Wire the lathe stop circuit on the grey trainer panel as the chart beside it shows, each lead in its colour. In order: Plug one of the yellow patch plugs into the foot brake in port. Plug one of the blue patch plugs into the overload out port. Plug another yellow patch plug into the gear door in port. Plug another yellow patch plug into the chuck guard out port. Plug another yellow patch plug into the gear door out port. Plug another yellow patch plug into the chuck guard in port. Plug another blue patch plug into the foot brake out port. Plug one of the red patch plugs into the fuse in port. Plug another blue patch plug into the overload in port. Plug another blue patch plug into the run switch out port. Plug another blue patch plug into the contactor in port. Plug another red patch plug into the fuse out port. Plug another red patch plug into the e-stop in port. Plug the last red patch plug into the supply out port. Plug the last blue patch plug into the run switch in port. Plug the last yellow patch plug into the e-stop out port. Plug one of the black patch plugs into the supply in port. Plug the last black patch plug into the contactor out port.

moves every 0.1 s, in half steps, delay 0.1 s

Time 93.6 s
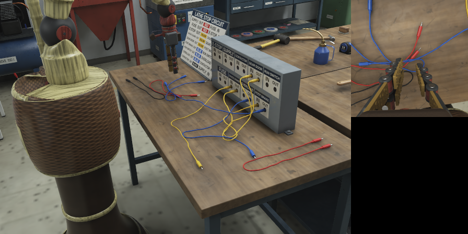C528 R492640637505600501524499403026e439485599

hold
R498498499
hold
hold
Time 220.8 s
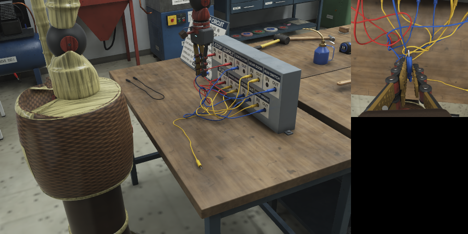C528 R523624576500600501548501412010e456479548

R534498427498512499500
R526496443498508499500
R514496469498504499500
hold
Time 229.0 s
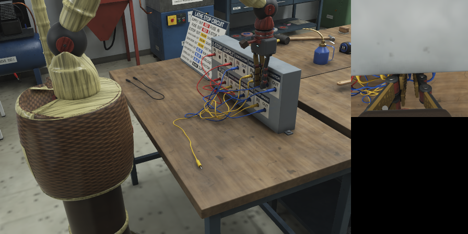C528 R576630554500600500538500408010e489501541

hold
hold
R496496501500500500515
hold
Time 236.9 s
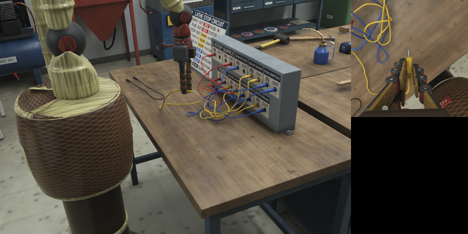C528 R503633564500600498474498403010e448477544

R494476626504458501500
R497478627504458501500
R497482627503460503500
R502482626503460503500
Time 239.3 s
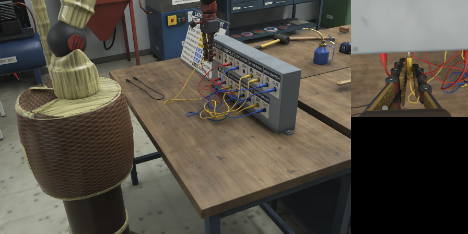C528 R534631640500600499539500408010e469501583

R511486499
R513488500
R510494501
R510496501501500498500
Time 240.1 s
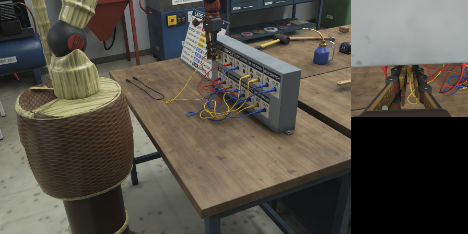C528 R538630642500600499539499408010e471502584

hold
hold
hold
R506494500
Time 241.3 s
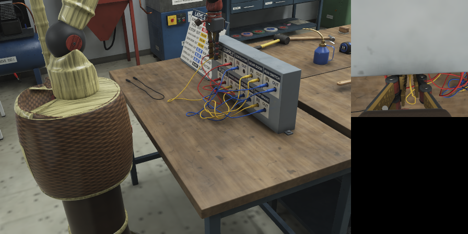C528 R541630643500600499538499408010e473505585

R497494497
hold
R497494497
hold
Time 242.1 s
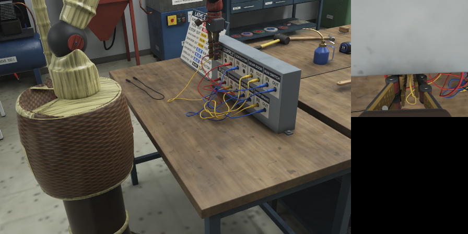C528 R541630643500600500538500408010e473503584

hold
hold
R499496497
hold
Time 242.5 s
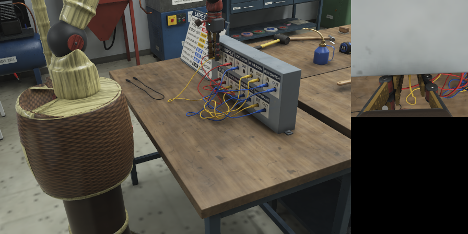C528 R541630642500600500538500408025e473504584

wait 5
R495494496
hold
R497494497
hold
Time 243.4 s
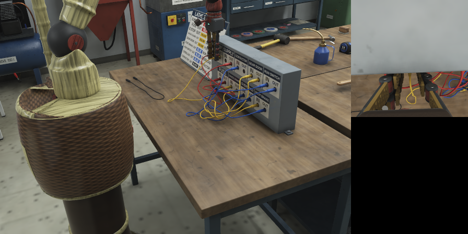C528 R540630642500600500538500408025e472503584

hold
R488474492
R471454485500498500500
R438450478500496500500
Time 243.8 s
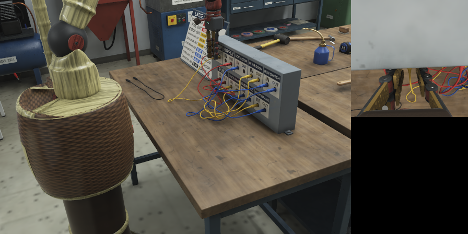C528 R539627642500600500538500408025e471502583

R405466476500490500500
R393490506500472500500
R395516540499456502500
R402532559497448501500
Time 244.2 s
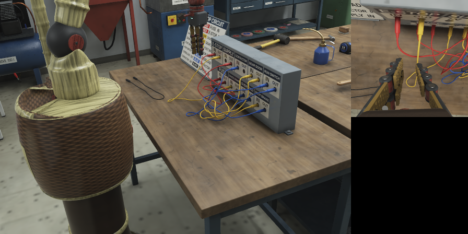C528 R519622641501600500552500415025e459491579

R402536563499444502500
R401534561499444502500
R400530558502444501500
R400530558502444501500
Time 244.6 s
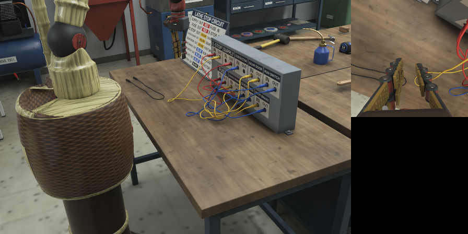C528 R498631656500600499582499443025e451493588

R400530558502444501500
R401532561502446501500
R401532561501446503500
R401532561501444503500
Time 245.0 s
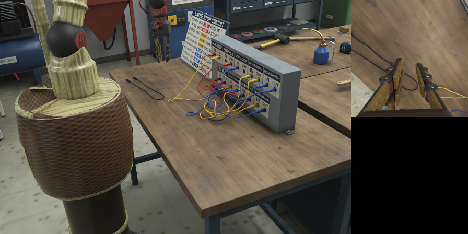C528 R476638670501600499598499482025e442497598

R401532561502444501500
R401532561502444501500
R401530561501444503500
R403530560501446503500
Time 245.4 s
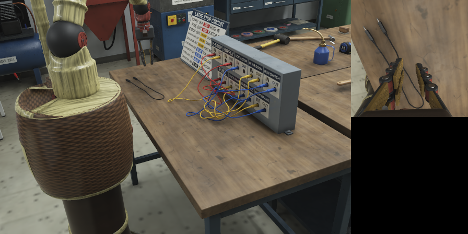C528 R454646684501600499597500524025e433504608

R409530555502450501500
R425524543502458501500
R446514531504470501500
R472504514503484503500
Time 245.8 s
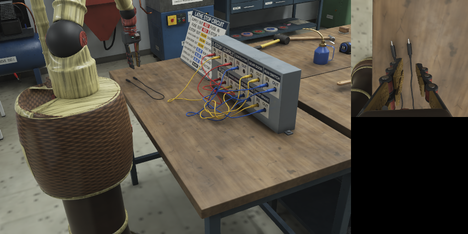C528 R436653695501600499583500556025e424512617

R493498502
hold
hold
R504512495501502498500
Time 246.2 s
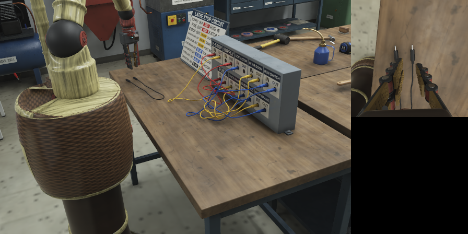C528 R435653697500600500580500560025e422514618

R508532494
R513552493500502500500
R514562496502504501500
R506558502
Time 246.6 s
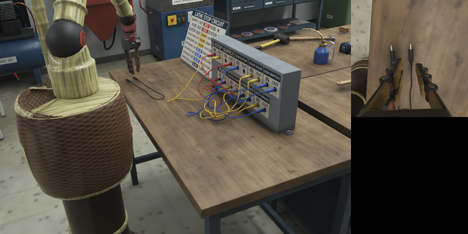C528 R437662696500600499581500558025e423518620

R496544505
R492528504
R496516501
R499504497
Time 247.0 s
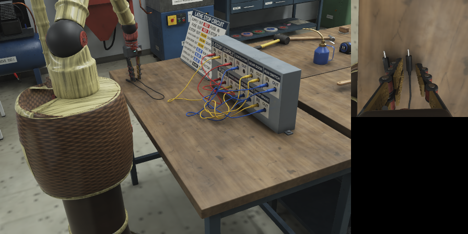C528 R436672697500600500582500558025e424526624

R499502497
hold
hold
R499502497500500500490
R499502497500500500490
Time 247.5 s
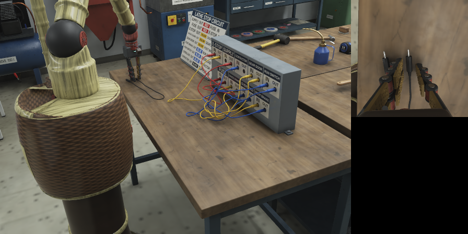C528 R436672698500600500582500558025e424527625

R499502497502500501490
hold
hold
R499500496501500498481
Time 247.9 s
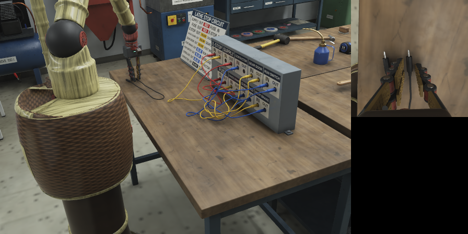C528 R436672698500600500582500558019e424527625

R499500496
hold
hold
hold
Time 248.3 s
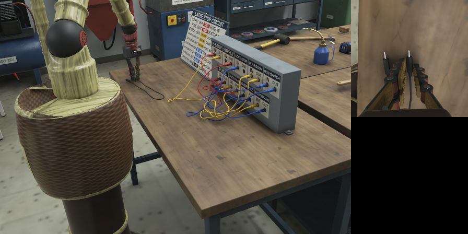C528 R436672698500600500582500558012e424527625

hold
hold
hold
hold
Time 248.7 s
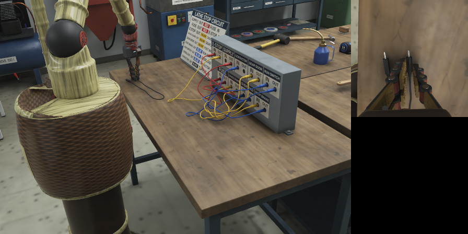C528 R436672698500600500582500558010e424527625

hold
hold
R504476493500502500500
R508448488500508500500
R515416480500514500500
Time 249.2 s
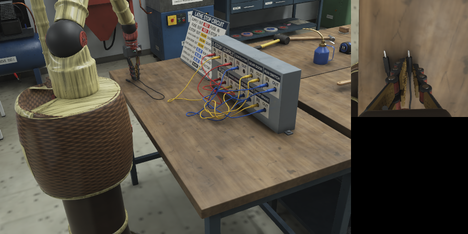C528 R437669697500600500582500557010e424526624

R524402466500522500500
R542408448500534500500
R559424435497544501500
R571438428497550501500
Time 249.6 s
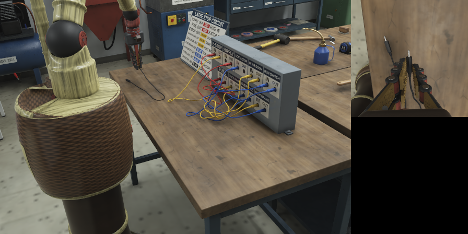C528 R444651688500600501592499538010e426510614

R574444425498552499500
R573446421498552499500
R574444421498552499500
R575444421498552499500
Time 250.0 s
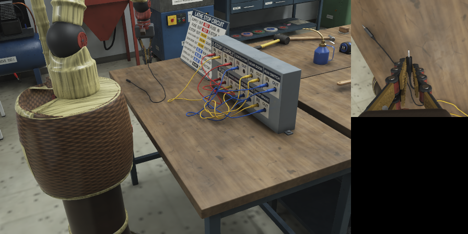C528 R460639672500600501600500500010e433498601

R577448422498552499500
R579454422497554501500
R583458424497554501500
R587464425498552499500
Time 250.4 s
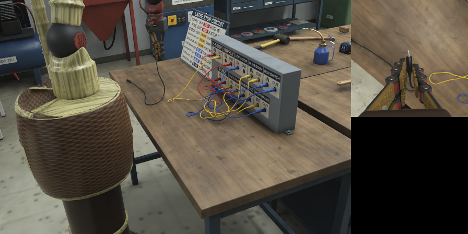C528 R477629656499600501592501461010e439489588

R589468423498552499500
R591474424498552499500
R593480427498552499500
R594482429499550497500
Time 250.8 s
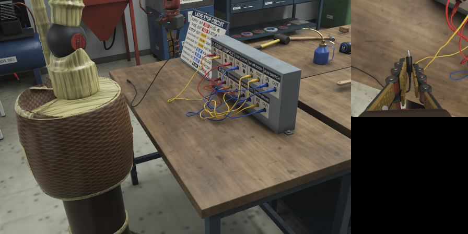C528 R496623640499600501570501429010e446485578

R596484430499548497500
R600494437498542499500
R604506451498534499500
R607522475499520497500
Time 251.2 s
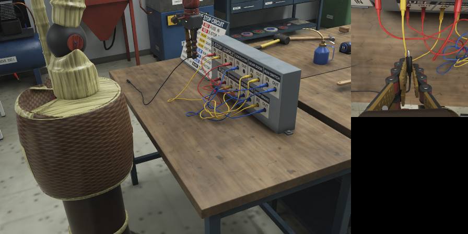C528 R518622626499600501543501410010e455485571

R602532495499506497500
R580532506
R553524511
R525510506
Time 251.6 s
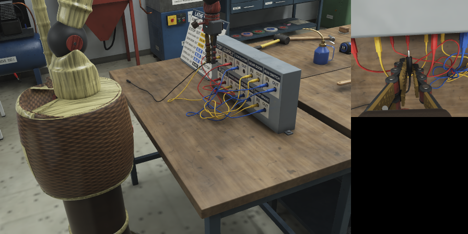C528 R537629625499600500538500407010e469495574

hold
hold
hold
hold
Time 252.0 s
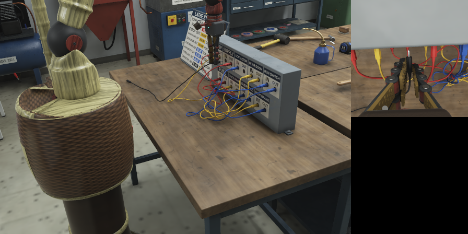C528 R539630626500600500538500407010e470497575

hold
hold
R506496502
R513496506
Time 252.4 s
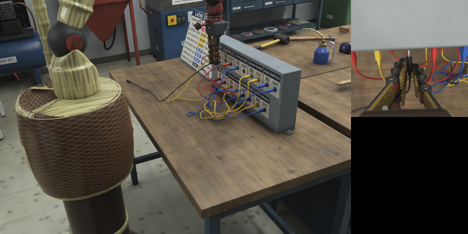C528 R540630626500600500538500407010e471497575

R513496506
R510496503
R510496503
R510496501
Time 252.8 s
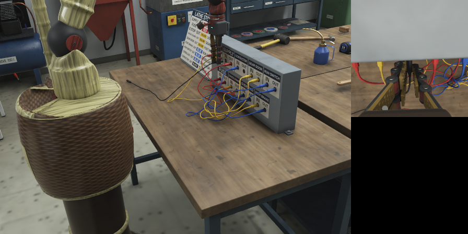C528 R542630628500600500538500407010e472499576

R508496501
R508496502
R506496502
hold
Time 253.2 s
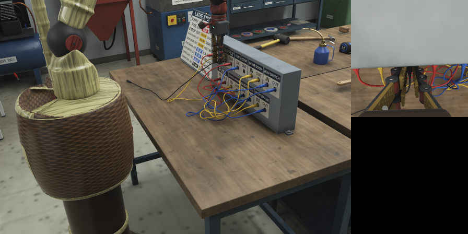C528 R544630628500600500538500407010e474500577

hold
R511494504501500496500
R515494505
R519494506503500497500
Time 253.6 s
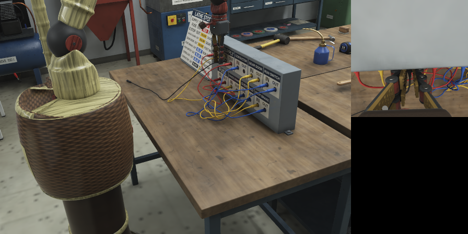C528 R545630629500600499538499407010e474501577

R522494509
hold
hold
R508494502
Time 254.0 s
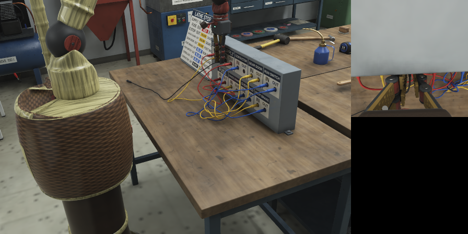C528 R546630629500600500538500407010e476502578

R502496501501500498500
R498496499
R497496497
R497496497
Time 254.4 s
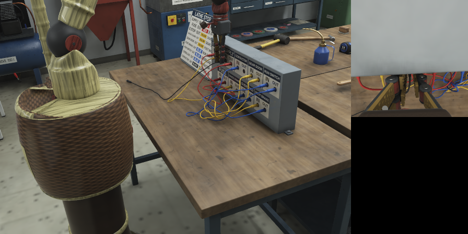C528 R546630629500600499537499407010e475502578

hold
hold
R499496497502500501515
hold
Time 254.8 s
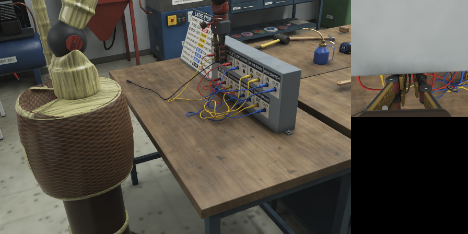C528 R546630629500600500537500407010e475501578

hold
hold
R499496497
hold
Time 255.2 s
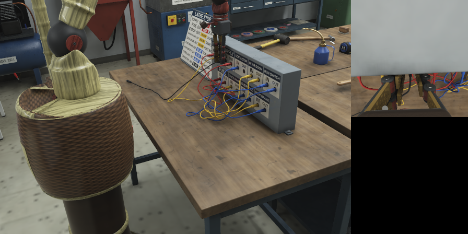C528 R546630629500600500537500407025e475501577

hold
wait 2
R488476492
R471456486
R438450478500496500500
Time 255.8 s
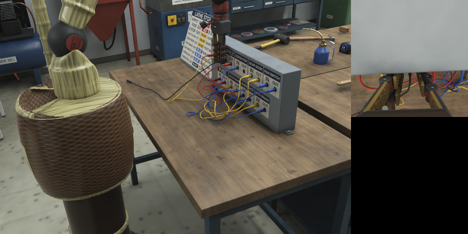C528 R545629629500600500537500407025e474500577

R407464477500490500500
R394488504500474500500
R392512535497458501500
R396528555497450501500
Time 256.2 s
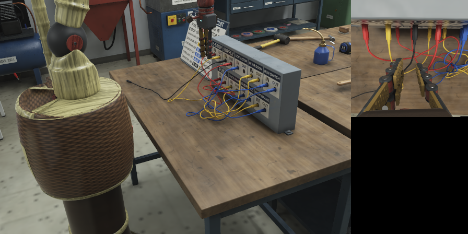C528 R528621627501600501546500411025e461489573

R402532559499446502500
R400530556499446502500
R399526554501446503500
R395526553501446503500
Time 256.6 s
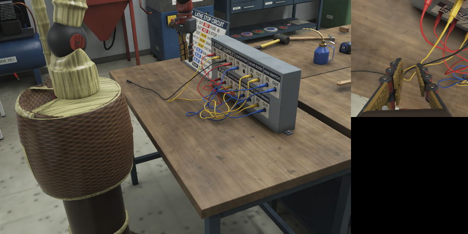C528 R506629640501600499577499436025e453490580

R396528555502448501500
R398528558502448501500
R398528558501446503500
R398528558501446503500
